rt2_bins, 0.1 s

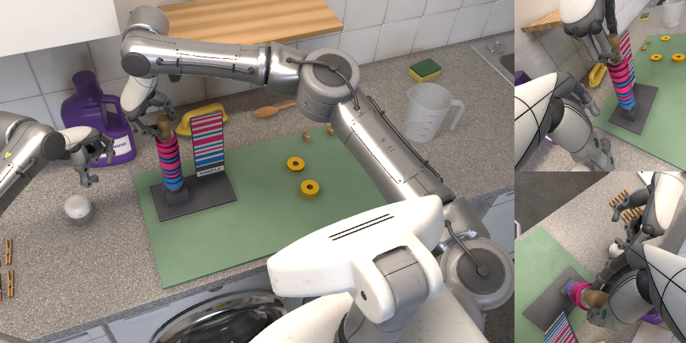R 692 85 298, 10 -46 -88, -6 89 -46, 26, tips 15 29 134, 26 71 135, 7 73 135, -11 45 61. L 654 236 245, -18 -19 -97, -72 69 0, 23, tips 15 -23 122, 17 -78 124, 7 -48 80, -11 -44 71. Camera -78 221 1054, 57 -28 -77, -41 -91 3

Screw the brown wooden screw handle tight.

0 128 127 128 127 128 85 228 128 127 129 128 128 128 128 128 128 128 128 128 128 128 128 128 128 128 199 128 128 128 128 128 128 128 128 128 128 128 128
